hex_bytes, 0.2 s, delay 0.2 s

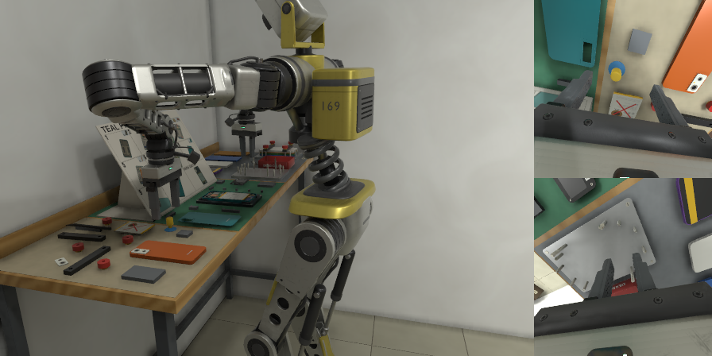R -84 329 1554, 0 100 0, -85 0 52, 29. L -269 347 995, 0 100 -1, -29 0 -96, 87. Base. Camera 410, -1 27 96, 100 3 0

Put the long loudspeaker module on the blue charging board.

55A87F80380D7F9512BBA800800800800800800350800800800
